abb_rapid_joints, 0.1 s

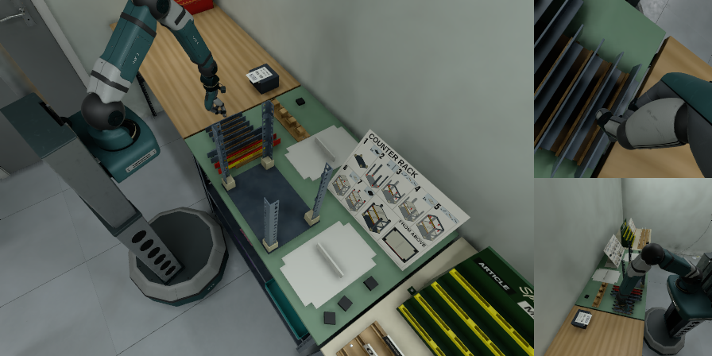R joints -8 47 112 20 -146, 517 30 909, 54 -26 -80, -71 35 -61, 0, tips 44 55 115, 20 47 121, 5 40 64. Torso joints 777. Base. Camera -94 -798 1908, 40 37 -84, 68 -73 0
MoveAbsJ [-7.7,47.4,111.8,20.4,-146.3], vmax, fine, tool0;
g_MoveTo 0.0;
Set_thumb [44.0,54.6,115.3];
Set_index [20.1,47.1,121.2];
Set_middle [5.4,39.9,63.6];
Set_torso [776.8];
Set_base [0.0,0.0,0.0];

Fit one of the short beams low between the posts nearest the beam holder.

MoveAbsJ [-8.9,49.3,110.6,20.1,-147.8], vmax, fine, tool0;
Set_thumb [44.7,54.8,115.5];
Set_index [19.4,46.8,120.4];
